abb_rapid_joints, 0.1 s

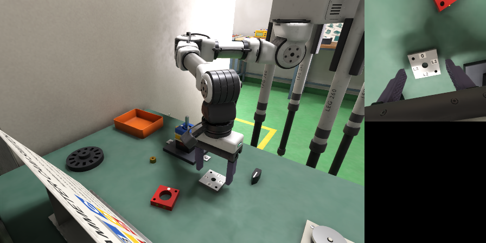R joints 29 93 -92 105 -87 87 -127, 691 197 34, -1 0 -100, 39 -92 0, 74. Torso joints 627. Base. Camera 945 510 390, -41 -78 -47, -88 48 -1
MoveAbsJ [28.9,93.2,-92.4,105.2,-87.2,87.1,-127.1], vmax, fine, tool0;
g_MoveTo 74.5;
Set_torso [627.1];
Set_base [0.0,0.0,0.0];

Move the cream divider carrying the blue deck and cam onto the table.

MoveAbsJ [30.3,96.6,-88.0,105.5,-82.8,90.4,-127.9], vmax, fine, tool0;
Set_torso [625.3];
